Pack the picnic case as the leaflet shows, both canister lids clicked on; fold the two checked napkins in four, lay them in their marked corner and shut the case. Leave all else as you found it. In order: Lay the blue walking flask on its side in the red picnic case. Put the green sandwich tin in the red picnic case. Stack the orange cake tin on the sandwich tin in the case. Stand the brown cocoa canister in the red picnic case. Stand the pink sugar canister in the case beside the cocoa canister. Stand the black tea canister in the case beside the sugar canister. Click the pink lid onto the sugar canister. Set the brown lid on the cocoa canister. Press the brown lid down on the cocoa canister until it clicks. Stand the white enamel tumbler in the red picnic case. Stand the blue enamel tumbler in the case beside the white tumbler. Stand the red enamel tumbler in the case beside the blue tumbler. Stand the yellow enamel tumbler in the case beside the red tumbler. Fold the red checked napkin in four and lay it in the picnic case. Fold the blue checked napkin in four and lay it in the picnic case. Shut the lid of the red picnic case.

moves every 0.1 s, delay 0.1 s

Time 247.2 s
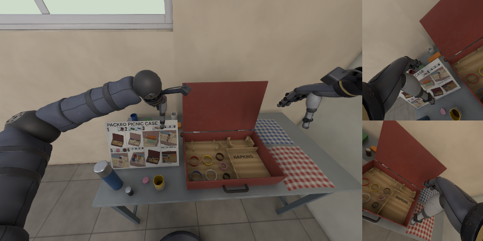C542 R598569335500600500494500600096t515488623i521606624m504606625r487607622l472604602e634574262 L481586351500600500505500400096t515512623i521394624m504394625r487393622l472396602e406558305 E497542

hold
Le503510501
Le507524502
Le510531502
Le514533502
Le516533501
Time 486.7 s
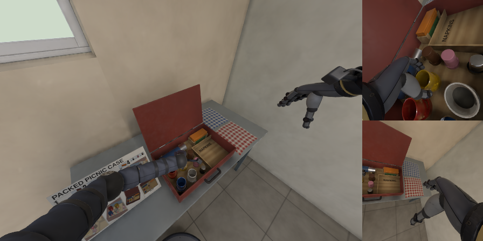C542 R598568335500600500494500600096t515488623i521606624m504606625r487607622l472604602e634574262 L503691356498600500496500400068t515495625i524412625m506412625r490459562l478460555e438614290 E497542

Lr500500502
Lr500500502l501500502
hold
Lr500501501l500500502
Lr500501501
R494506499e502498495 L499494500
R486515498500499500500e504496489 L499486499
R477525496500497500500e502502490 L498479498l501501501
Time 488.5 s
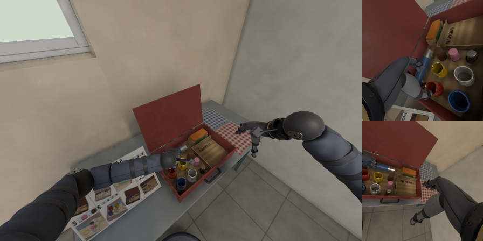C542 R564607329500600500481500598096t515488623i521606624m504606625r487607622l472604602e626594261 L490665341499600500489500401068t515495624i524412625m506412625r490460566l479461560e411607288 E497542

R468536495500496500500e479532504 L482482480499503500500
R468535495500496500500e476534502 L482482480500503500500
R468535495500497500500 L482482479500503500500
R468535495501497500500 L482482479500503500500
R468536494501496500500 L482482480500503500500
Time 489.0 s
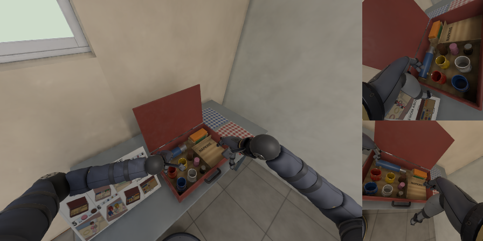C542 R546627326500600500475500597096t515488623i521606624m504606625r487607622l472604602e615610262 L481655330500600500484500401068t515495624i524412625m506412625r490460566l479461560e397602282 E497542

R469536494500496500500 L484483481499502500500
R469535495500497500500 L486485483499502500500e481487492
R474529496500498500500 L488488487500502500500
R482521497500498500500 L490490490500502500500
R490511498 L495494494
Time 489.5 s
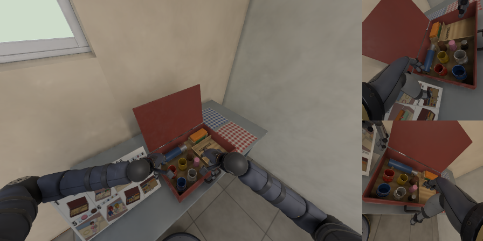C542 R532643324500600500470500595096t515488623i521606624m504606625r487607622l472604602e605619261 L473648322500600501480500402068t515495624i524412625m506412625r490460566l479461560e389597278 E497542

R497504499 L499498498
hold
hold
L500500500
hold
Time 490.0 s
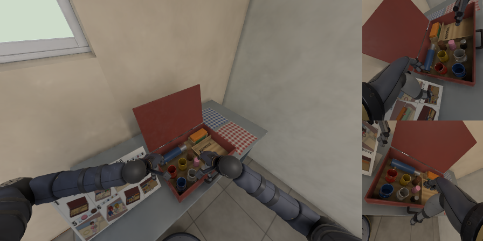C542 R529646323500600500469500595096t515488623i521606624m504606625r487607622l472604602e603621260 L472646320500600500479500402068t515495624i524412625m506412625r490460566l479461560e387596277 E497542

B500500499
B500500493
B500500483
B500500473
B500500464
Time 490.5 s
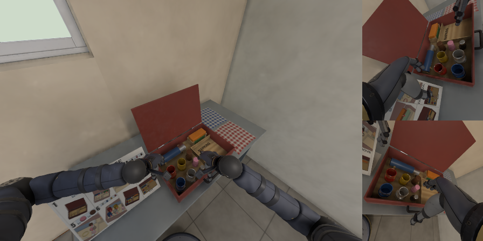C542 R530646323500600500469500595096t515488623i521606624m504606625r487607622l472604602e605621259 L472646320500600500479500402068t515495624i524412625m506412625r490460566l479461560e389596278 E497542

R502500500 L502500500 B500500455
B500500447
B500500440
B500500434
B500500428
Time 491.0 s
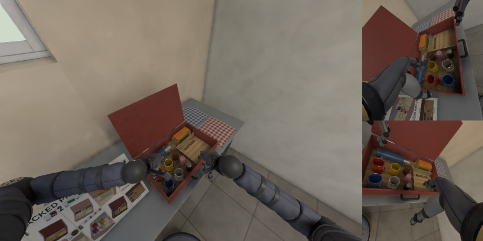C542 R530646324500600500469500595096t515488623i521606624m504606625r487607622l472604602e605621257 L472646320500600500479500402068t515495624i524412625m506412625r490460566l479461560e389596280 E497542

B500500424
B500500421
R501500499 B500500420
B500500419
B500500419
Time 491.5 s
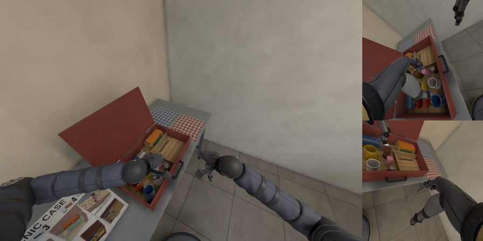C542 R530646323500600500469500595096t515488623i521606624m504606625r487607622l472604602e605621257 L472646320500600500479500402068t515495624i524412625m506412625r490460566l479461560e390596280 E497542

B500500421
B500500424
B500500428
B500500433
B500500440
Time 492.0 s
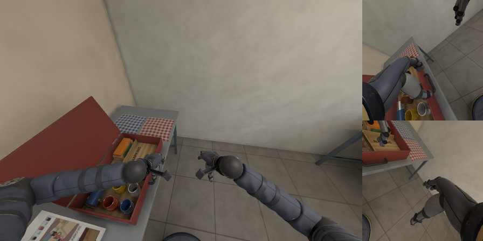C542 R530646323500600500469500595096t515488623i521606624m504606625r487607622l472604602e605621257 L472646320500600500479500402068t515495624i524412625m506412625r490460566l479461560e389596280 E497542

R499500500 B500500447
B500500455
B500500463
R499499500 L499500500 B500500472
B500500482
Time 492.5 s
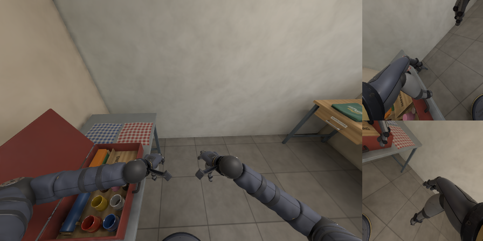C542 R530646323500600500469500595096t515488623i521606624m504606625r487607622l472604602e604621259 L472646320500600500479500402068t515495624i524412625m506412625r490460566l479461560e388596278 E497542

R498500500 L498500500 B500500492
hold
R499500500
hold
hold
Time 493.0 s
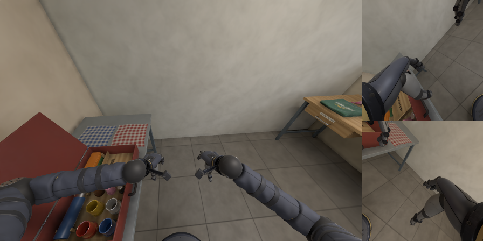C542 R529646324500600500469500595096t515488623i521606624m504606625r487607622l472604602e604621260 L472646321500600500479500402068t515495624i524412625m506412625r490460566l479461560e388596277 E497542

hold
B501500500
B504500500
B509500500
B515500500
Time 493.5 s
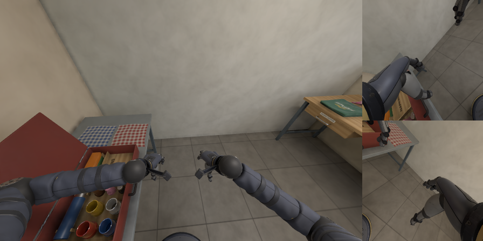C542 R529646324500600500469500595096t515488623i521606624m504606625r487607622l472604602e604621262 L472646321500600500479500402068t515495624i524412625m506412625r490460566l479461560e387596278 E497542

B521500500
B526500500
B531500501
B536500501
B542500501
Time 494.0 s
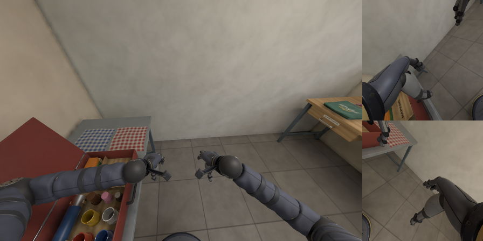C542 R529646324500600500469500595096t515488623i521606624m504606625r487607622l472604602e604621260 L472646321500600500479500402068t515495624i524412625m506412625r490460566l479461560e387596277 E497542

B546500501
B550500501
B554500501
B558500501
B561500501
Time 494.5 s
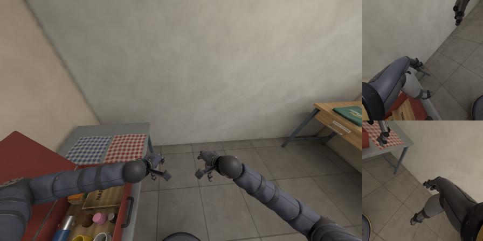C542 R529646324500600500469500595096t515488623i521606624m504606625r487607622l472604602e603621264 L472646321500600500479500402068t515495624i524412625m506412625r490460566l479461560e387596280 E497542

B564500501
B567500501
B570500501
B571500501
B573500501
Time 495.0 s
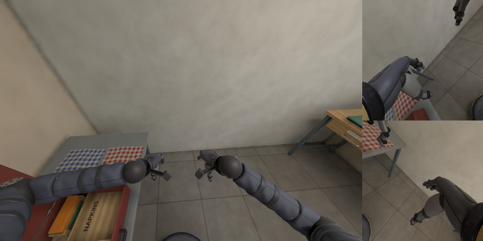C542 R529646324500600500469500595096t515488623i521606624m504606625r487607622l472604602e603621264 L472646321500600500479500402068t515495624i524412625m506412625r490460566l479461560e387596281 E497542

B574500501
B574500501
B574500501
B575500501
B574500502
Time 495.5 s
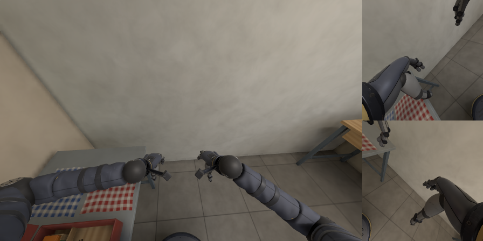C542 R529646324500600500469500595096t515488623i521606624m504606625r487607622l472604602e604621260 L472646321500600500479500402068t515495624i524412625m506412625r490460566l479461560e387596277 E497542

B572500502
B571500501
B570500501
B567500501
B564500501
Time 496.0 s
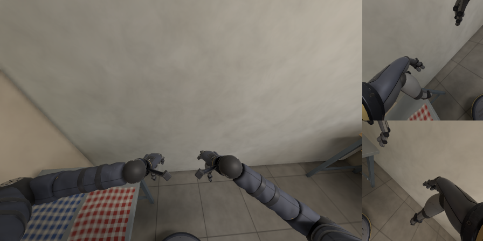C542 R529646324500600500469500595096t515488623i521606624m504606625r487607622l472604602e603621264 L472646321500600500479500402068t515495624i524412625m506412625r490460566l479461560e387596280 E497542

B561500501
B558500501
B554500501
B550500501
B546500501
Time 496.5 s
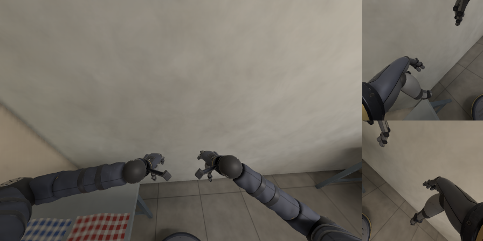C542 R529646323500600500469500595096t515488623i521606624m504606625r487607622l472604602e604621260 L472646320500600500479500402068t515495624i524412625m506412625r490460566l479461560e387596276 E497542

B541500501
B536500500
B531500500
B526500500
B521500501
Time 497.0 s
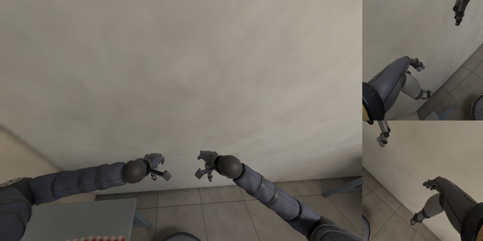C542 R529646323500600500469500595096t515488623i521606624m504606625r487607622l472604602e604621261 L472646320500600500479500402068t515495624i524412625m506412625r490460566l479461560e387596278 E497542

B515500500
B510500500
hold
B501500503
B499500508
